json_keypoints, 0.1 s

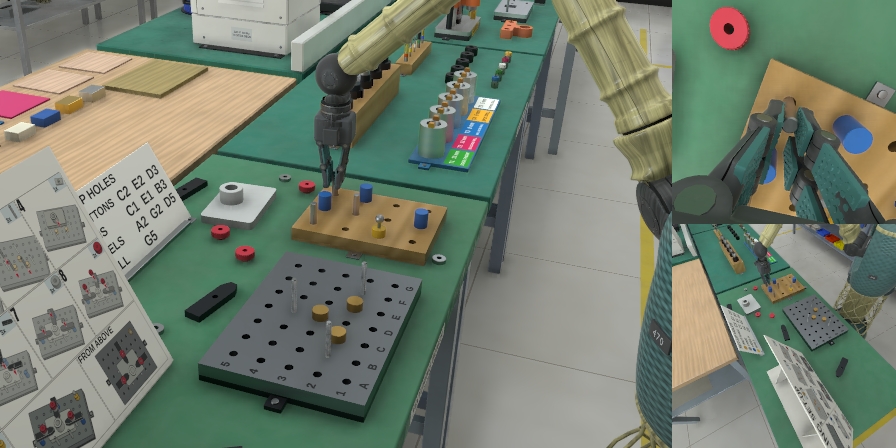R 620 -647 80, -1 1 -100, -94 34 1, 12. Base. Camera 842 889 815, -13 -87 -48, -99 13 3
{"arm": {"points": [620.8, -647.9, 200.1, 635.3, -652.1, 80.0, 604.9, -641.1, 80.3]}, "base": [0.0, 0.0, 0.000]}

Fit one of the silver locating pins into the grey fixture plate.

{"arm": {"points": [620.3, -646.9, 224.2, 632.7, -650.5, 104.1, 606.6, -641.0, 104.4]}}
